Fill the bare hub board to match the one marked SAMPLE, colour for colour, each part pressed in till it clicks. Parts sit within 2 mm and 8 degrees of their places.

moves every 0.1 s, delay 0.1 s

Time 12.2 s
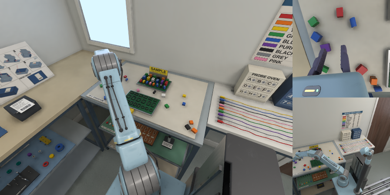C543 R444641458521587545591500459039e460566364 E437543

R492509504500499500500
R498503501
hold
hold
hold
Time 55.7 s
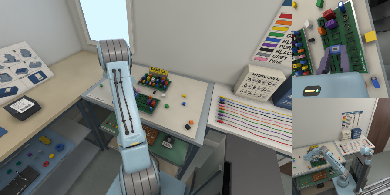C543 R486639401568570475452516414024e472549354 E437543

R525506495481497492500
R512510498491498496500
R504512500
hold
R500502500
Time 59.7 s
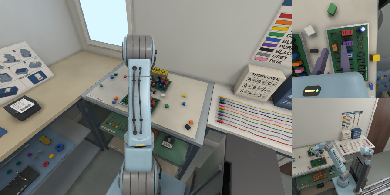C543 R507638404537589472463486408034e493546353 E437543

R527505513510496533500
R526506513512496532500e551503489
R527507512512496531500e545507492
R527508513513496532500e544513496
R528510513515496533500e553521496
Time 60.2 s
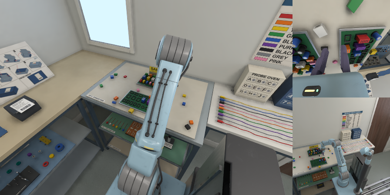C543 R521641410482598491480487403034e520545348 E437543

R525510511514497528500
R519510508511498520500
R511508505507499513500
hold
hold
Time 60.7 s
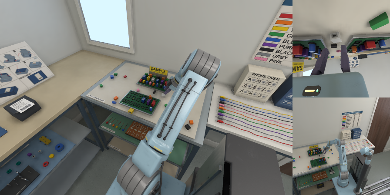C543 R531646415446584507487500401034e543556346 E437543

hold
hold
hold
R500501500
R500507499
R499513497500499500500
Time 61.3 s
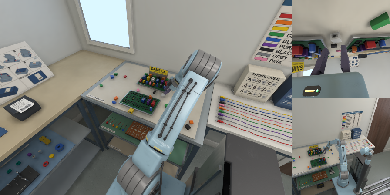C543 R531646415446584507486500401034e544557346 E437543

R500515498
R500513499
R500512500
R500511500500500500466
R500507501
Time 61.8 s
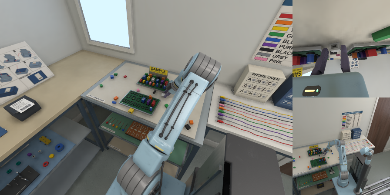C543 R531653414446584507487500401034e545560347 E437543

hold
R500499501
hold
hold
hold
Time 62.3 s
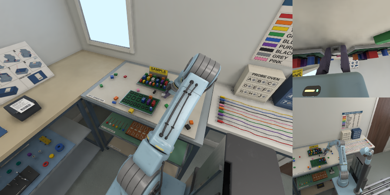C543 R531654414446584507487500401024e546561348 E437543

hold
hold
R500488500
R499476500499500499500
R494472498497500494500
R486478496493501488500
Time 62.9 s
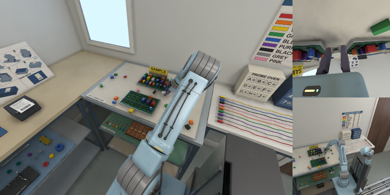C543 R530648414447585506487499401024e544558347 E437543

R474482494489503479500e456474502
R467484492486504471500e450475503
R466487492486504468500e451482505
R468490493488504469500e451489508
R468492492489504469500e446494512
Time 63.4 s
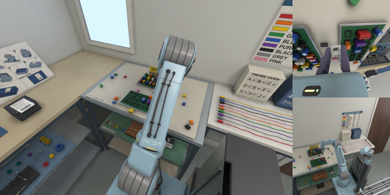C543 R516639411489599488477486404024e522546347 E437543

R468494492489504468500e443499514
R469496492490504468500
R468498492491504468500
R465500491492503465500
R464503491493502463500
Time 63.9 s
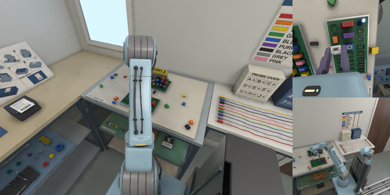C543 R500636406543585470461488409024e493546354 E437543

R467507492494502466500
R475512494496501475500
R485516496497501484500
R494516498
R498513499499500498500
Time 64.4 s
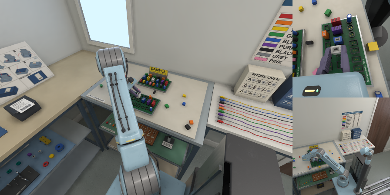C543 R487641403575555463456500410024e467560362 E437543

hold
hold
hold
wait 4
R501503501
R501505501499500500500
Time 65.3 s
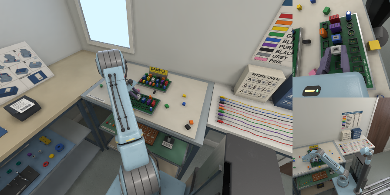C543 R486643403575554463456500410024e465562363 E437543

R500506501
R500505500
R500506500
R500507500
R500508500
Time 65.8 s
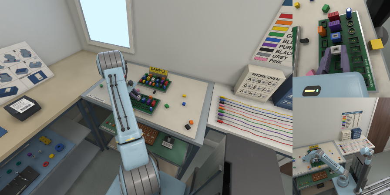C543 R487646403575554462456499410024e465564365 E437543

R500510500
R500511500
Re505505505
hold
hold
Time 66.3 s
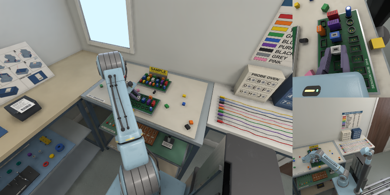C543 R486647404576553463456500410024e465565366 E437543

R500505500
R500502500499500501510
R500501499499500501506
R500500500499500501500
hold
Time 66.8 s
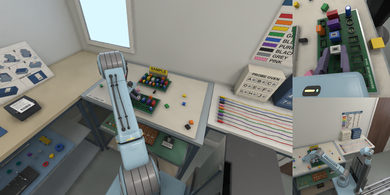C543 R486647403576553462456500410032e466565365 E437543

hold
R500500500
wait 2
R500497499
R499491498
R499479498
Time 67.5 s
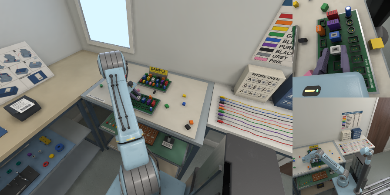C543 R486646403575554462456499410031e466564365 E437543

R501470498501500501500
R508477496503500504500
R517489492506499507500
R529497486511497512500
R537500480515496517500
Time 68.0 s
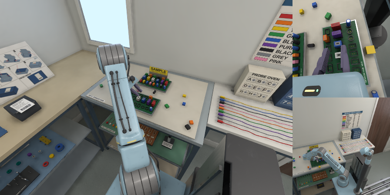C543 R490636401572560465456501410031e470554358 E437543

R541501478516495519500
R540502479515493519500
R542502478515491520500
R541502478512489520500
R542503478510488520500
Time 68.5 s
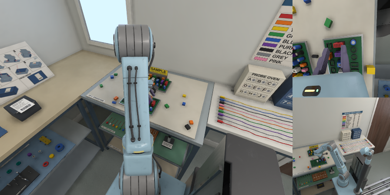C543 R511637389549587492464512407031e492534338 E437543

R540503480508488519500e529486467
R535503482505490517500e525492476
R530503485503491514500e524497484
R526503488502492513500e526499488
R526503487501492514500e529501489
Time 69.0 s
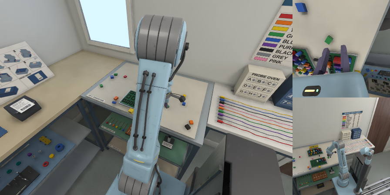C543 R530639378518598510479514403031e508527322 E437543

R526503487500492514500e531504491
R527504486499492515500e535507492
R527504486499493516500
R527504486499493516500
R531505484498492518500
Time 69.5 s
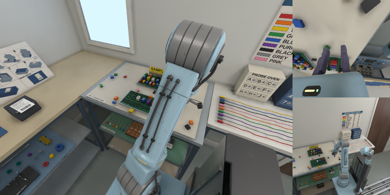C543 R544641371490599510489509401031e525530317 E437543

R537507480496492523500
R540509479496493525500
R535509481496495522500
R523508487497497515500
R510505494499498508500
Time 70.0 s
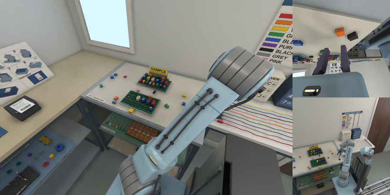C543 R563645361451587502499501400031e552543314 E437543

hold
hold
hold
hold
R498506498499500499500e503502498
